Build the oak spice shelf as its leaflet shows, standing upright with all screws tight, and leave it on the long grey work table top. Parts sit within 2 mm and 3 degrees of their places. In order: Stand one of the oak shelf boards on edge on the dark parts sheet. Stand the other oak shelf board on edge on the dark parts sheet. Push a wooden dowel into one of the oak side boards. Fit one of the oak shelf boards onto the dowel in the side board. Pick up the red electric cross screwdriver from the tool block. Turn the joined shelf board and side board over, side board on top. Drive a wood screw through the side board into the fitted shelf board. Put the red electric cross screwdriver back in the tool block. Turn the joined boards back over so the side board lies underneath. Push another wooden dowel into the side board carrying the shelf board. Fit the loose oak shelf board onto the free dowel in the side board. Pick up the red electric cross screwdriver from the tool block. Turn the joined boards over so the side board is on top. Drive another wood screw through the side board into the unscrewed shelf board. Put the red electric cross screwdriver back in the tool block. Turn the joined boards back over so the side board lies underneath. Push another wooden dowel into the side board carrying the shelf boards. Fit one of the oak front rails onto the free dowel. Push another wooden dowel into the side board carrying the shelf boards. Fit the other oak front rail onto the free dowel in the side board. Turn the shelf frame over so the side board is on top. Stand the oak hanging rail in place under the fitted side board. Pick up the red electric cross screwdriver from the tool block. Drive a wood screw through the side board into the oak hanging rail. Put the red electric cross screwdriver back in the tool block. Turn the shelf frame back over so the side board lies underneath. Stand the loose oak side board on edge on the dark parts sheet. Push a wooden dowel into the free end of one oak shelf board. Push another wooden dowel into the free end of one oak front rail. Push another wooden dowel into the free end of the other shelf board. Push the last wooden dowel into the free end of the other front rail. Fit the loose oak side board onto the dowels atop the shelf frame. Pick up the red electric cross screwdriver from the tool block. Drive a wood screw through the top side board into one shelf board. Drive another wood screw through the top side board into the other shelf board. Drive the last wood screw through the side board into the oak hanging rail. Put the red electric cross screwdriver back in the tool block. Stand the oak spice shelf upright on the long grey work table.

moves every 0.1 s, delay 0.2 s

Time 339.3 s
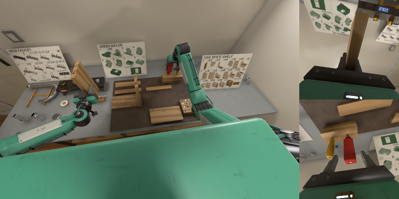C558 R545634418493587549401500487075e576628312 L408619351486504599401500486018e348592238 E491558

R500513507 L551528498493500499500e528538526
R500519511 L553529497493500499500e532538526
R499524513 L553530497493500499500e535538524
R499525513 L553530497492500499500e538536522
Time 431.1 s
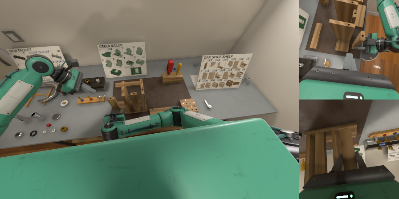C558 R449651325488557581401500485039e544633305 L426609331549587507515500401000e351592253 E491558

R500500506
R500501511
R500502515
R499503516
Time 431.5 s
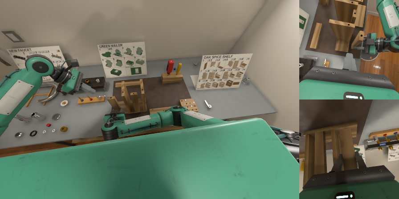C558 R448651326488557581401500485039e544633306 L426609331549587507515500401000e351592254 E491558

R499503515
R500503510
R501503505
R501504501
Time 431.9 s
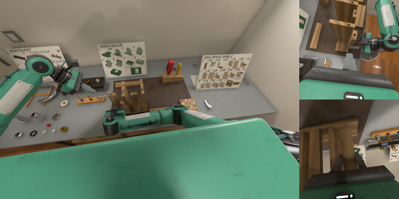C558 R447653333488557581401500485039e544632307 L426609331549587507515500401000e351592253 E491558

R501505499
R501505498
R501505499
R501504499
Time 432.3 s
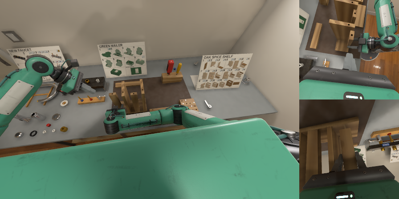C558 R447655335488557581401500485039e545632307 L426609331549587507515500401000e351592253 E491558

R501504499e499498501
R501504499499500500500
hold
hold
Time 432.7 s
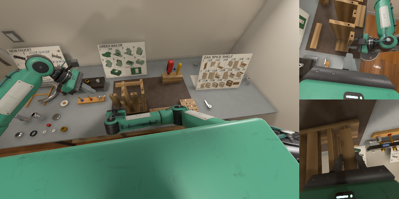C558 R447657335488556582401500485039e545632307 L426609331549587507515500401000e351592254 E491558

hold
L508500500
L517502501
L527505503
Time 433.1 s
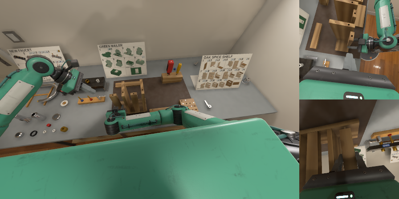C558 R447657335488557582401500485039e545632307 L426609331549587508515500401000e351592254 E491558

L533507505
L536508504
L535509503
L528509503
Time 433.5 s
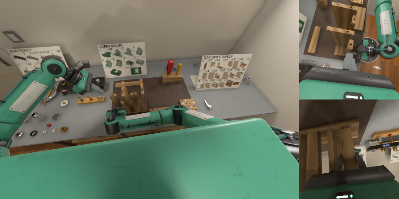C558 R447657335488557582401500485039e545632307 L438612333549587507515500401000e355596260 E491558

R501502499 L519509502
L510509500500499500500
L504510499
L502509499
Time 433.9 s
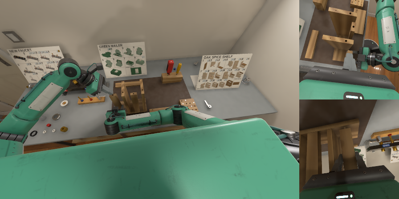C558 R447657335488557581401500485039e545632307 L447616334549587507515500401000e361602267 E491558

L502508499
R501501499 L503510499
R501501499 L503512499
R501501499 L503514499
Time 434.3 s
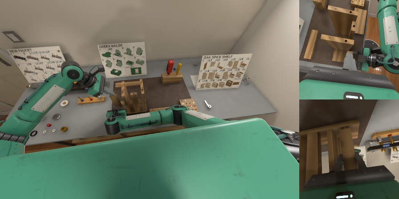C558 R447658335488557581401500485039e545632307 L448619334549587508516500401000e361603267 E491558

R501501499 L503516499
R501501499 L504518499
R501501499 L504519499
R501501499 L504519499
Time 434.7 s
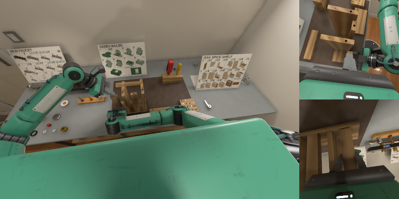C558 R447659335488557581401500485039e545633307 L448620335550586509516501401000e361604266 E491558

hold
L503518499
hold
hold
R501499499
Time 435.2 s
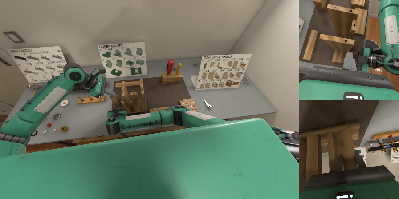C558 R447660336487557581401500485039e545633307 L448621335550586509516501401000e362604267 E491558

hold
hold
R501500499500500499513 L503515499
L503511499
L502505499499500501500
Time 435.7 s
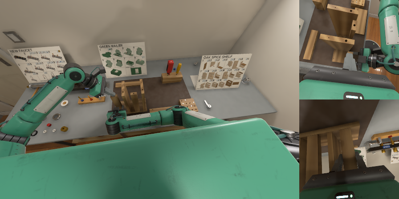C558 R447660336487557581401500485039e545633307 L448621335550586509516501401000e362604267 E491558

L499498498
L492490497
R501497498 L482483497
R502494492 L468484501500500503500
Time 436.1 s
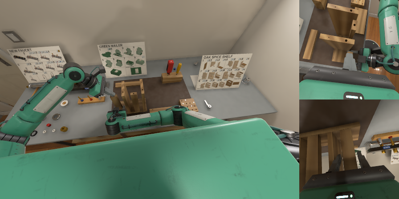C558 R447660335488557581401501485052e545633306 L448621334550586508516500401000e361604266 E491558

R503490486 L458490509499500505540
R506485481502500501500 L453501522498501509540
R510480479506500501500e501500501 L452510532498501512540
R517477486514500502500e507497507 L452515537498501513540
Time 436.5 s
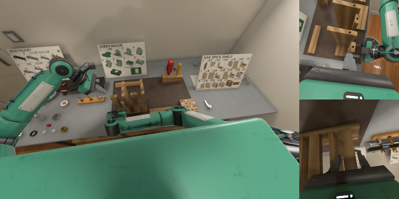C558 R448658332488557581401501485052e545633305 L435615336546588508516500401002e356598263 E491558

R522476496522500504500e514496509 L452515538498500513530
R525477502526500504500e521501502 L453514536499500513500
R525479503526500504473e523507494 L456512533499500513500
R520485502518501502500e520508492 L464510527499500510500
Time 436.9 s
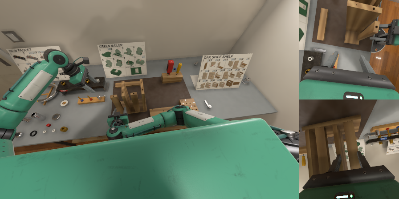C558 R454649326486540590401500485052e549632307 L414620350531595504515499401072e357594268 E491558

R514491501510501501500e514506494 L474507520500500506500
R508495501e509505494 L484504513
R505497500e506505494 L492502507
Re503503496
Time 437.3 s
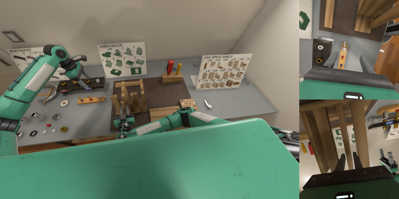C558 R461642327485515598401500485025e557635304 L398625362518598502515500401072e359591275 E491558

L501500500
L501499499
R501500500
hold
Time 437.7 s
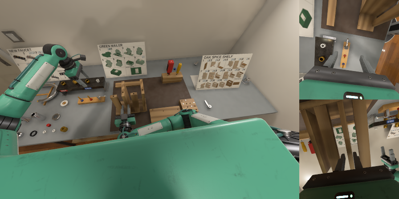C558 R463642328485514598401501485025e558637303 L396626365517598503515500401072e360591276 E491558

hold
R501501499 L502501499
R501508499e500509500 L502508499e501508502
R501517499e501518500 L501517499e501517502
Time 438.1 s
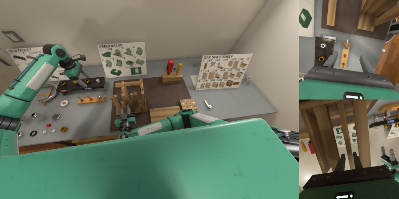C558 R462642328485514598401501485025e558637303 L396626364517598503515500401072e360591276 E491558

R502523499e501522500 L501522499e501523502
R501523499e501521500 L501523499e502523502
R501522499e500521500 L501522499e502522502
R501516499e500520502 L501516499e501520503
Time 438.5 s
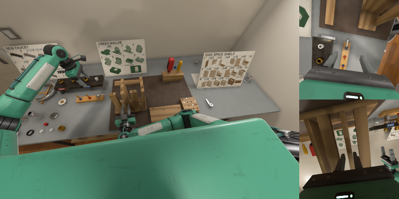C558 R463643328485514598401501485025e559636302 L396627365517598503515500401072e360590276 E491558

R501507499e500512502 Le501512503
hold
hold
L502500498
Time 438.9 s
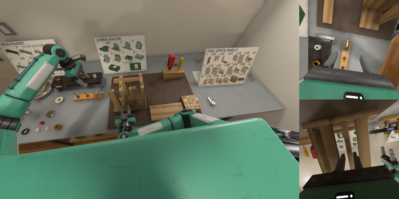C558 R462642328485514598401501485025e559637302 L396626365517598503515500401072e360591276 E491558

hold
hold
R501500502
R500500505e503504495
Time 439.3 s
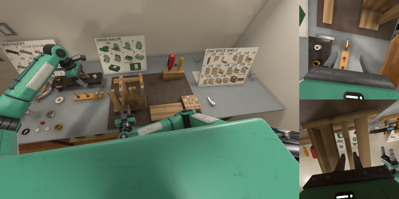C558 R462642328485514598401501485025e558637302 L396626364517598503515500401072e360591276 E491558

R500501510e504507491
R499502515e503503495
R498503523e501497504
R497504530e500493510
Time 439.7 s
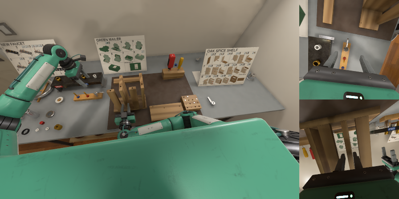C558 R462642331486514598401501485025e559638301 L396626364517598503515500401072e360591276 E491558

R496505533e499493512
R496504531e498493511
R498502524e498494509
R499501515e499495506
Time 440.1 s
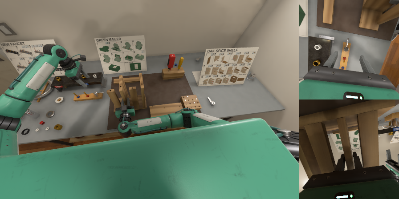C558 R460644344486514598401501485025e560636303 L396626364517598503515500401072e360591275 E491558

R500501508e499497504
R500500504
R501499502
hold
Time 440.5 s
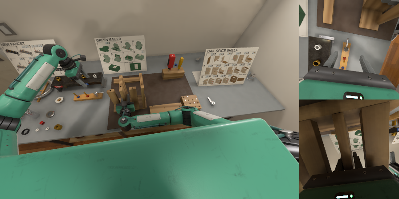C558 R459645351486514598401501485025e559634306 L396626364517598503515500401072e360591275 E491558

hold
R501500499500500500475
hold
R501499499
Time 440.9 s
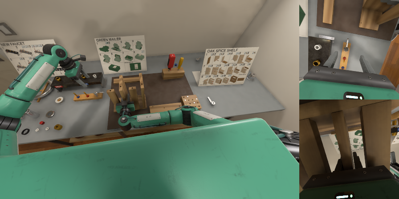C558 R459645351485514598401501485025e559634306 L396626364517598503515500401072e360591275 E491558

hold
hold
hold
R501487499
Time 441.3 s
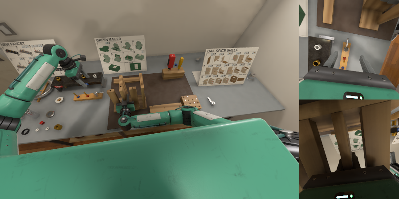C558 R459645351485514598401501485018e559634306 L396626364517598503515500401072e360591275 E491558

R502475499501500499500
R502466500503496494500e503488515
R502465500505492487500e509482523
R503470502506489482500e514478525
R504477503507487480500e518477525
